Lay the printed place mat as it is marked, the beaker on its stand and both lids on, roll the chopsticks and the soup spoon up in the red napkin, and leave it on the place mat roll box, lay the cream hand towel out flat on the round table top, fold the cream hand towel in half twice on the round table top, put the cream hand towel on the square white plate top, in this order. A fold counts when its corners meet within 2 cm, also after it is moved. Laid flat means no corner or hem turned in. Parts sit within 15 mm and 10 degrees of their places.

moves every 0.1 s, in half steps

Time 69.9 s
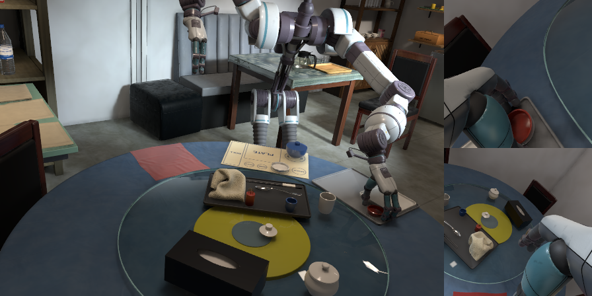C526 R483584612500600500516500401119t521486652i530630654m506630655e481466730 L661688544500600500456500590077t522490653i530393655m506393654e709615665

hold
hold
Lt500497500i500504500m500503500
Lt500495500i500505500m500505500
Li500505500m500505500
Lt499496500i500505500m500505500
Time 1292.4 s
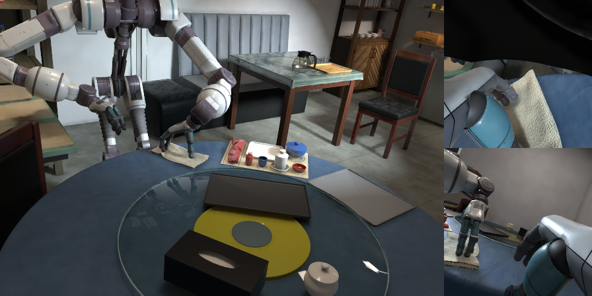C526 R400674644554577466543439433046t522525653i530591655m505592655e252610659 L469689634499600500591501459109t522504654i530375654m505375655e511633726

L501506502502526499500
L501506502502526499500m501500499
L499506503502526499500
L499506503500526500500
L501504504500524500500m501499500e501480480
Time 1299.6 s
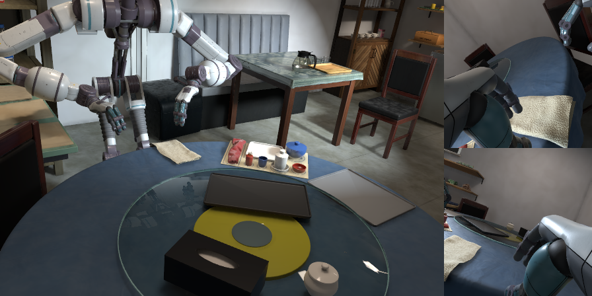C526 R400674643554577466543439433046t522525653i530591655m505592655e252610659 L466668672498597477517523596046t522475653i530409654m506409655e523633811

L498500523491464504500
L498502523491464504500
L498508523488468503500
L495514522483474504500e433538558
L493522522481480503500e429532568
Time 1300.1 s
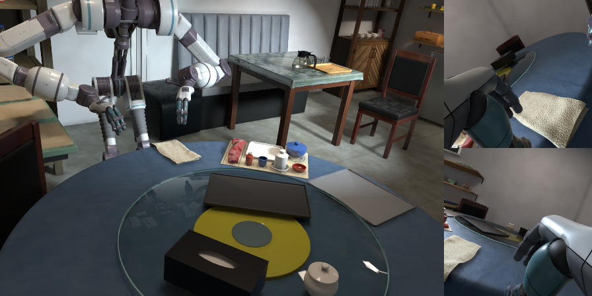C526 R400674643554577466543439433046t522525653i530591655m505592655e252610659 L465670677501594465490535593046t522475653i530409654m506409655e508644824

L490526521478484503500e418530572
L489530519475486502500e406532576
L489532519473488503500e394532576
L489532519473488503500e379534574
L489532519476488504500e363534568
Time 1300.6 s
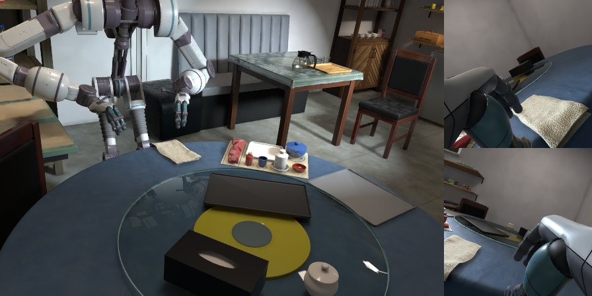C526 R400674643554577466543440433046t522525653i530591655m505592655e252610659 L463676681503585448480552583046t522475653i530409654m506409655e485651842

L489530519476488504500e349532561
L489532519474488505500e333530552
L489532519473488503500e319526541
L488532518475486502500e307522526
L488530518476486504500
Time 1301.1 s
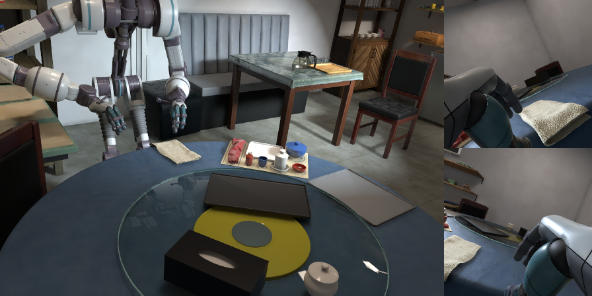C526 R400674643554577466543439433046t522525653i530591655m505592655e252610659 L460683685507570429469569565046t522475653i530409654m506409655e443658854

L487530516479488504500
L492524513483492504500
L495514508488494500500
L499508503
L498504501498498501500
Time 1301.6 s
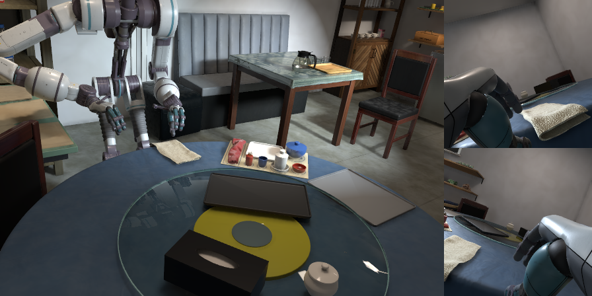C526 R400674643554577466543439433046t522525653i530591655m505592655e252610659 L458687687510562422464575556046t522475653i530409654m506409655e412659851

hold
hold
hold
R504502502t500497500i500503500m500503500
R506504506499498498500t500496500i500504500
R512508511m500503500
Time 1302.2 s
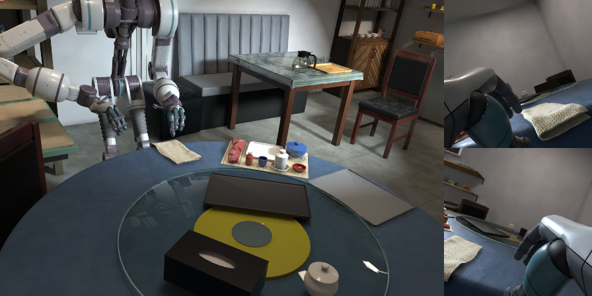C526 R400675644555576466543439434051t521522653i530594655m505594655e253610659 L458687687510562422464575555046t522475653i530409654m506409655e411659851

R517512515496498498500
R521514517496498498500
R522516519495498496500
R522514519497496495500e519528500
R523516521498496497500
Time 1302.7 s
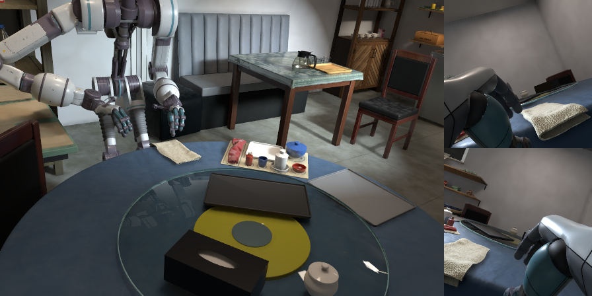C526 R406678649558573465543436437053t521521653i530595655m505595655e256618660 L458687687510562422464575556046t522475653i530409654m506409655e411659851

R524514518496498498500
R522516519495498496500
R522516519
R522514519498496497500
R522514519497496495500
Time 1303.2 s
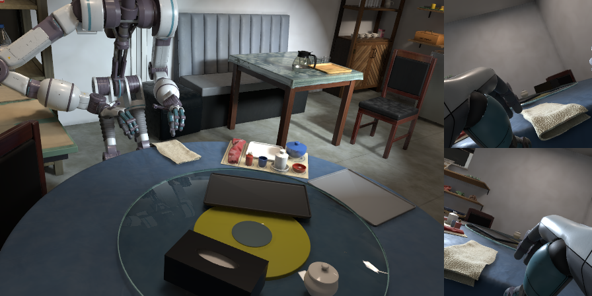C526 R411681653560571464543433439053t521521653i530595655m505595655e261626661 L458687687510562422464575556046t522475653i530409654m506409655e412659851

R522516519495496496500
R523516521495498496500
R522514519496498498500e521526503 Lt500501500i500498500m500499500
R522514519498498497500e522524500 L499502498498502501500t500505500i500494500m500495500
R523514516498498497500t500499500i500501500 L499506496i500495500
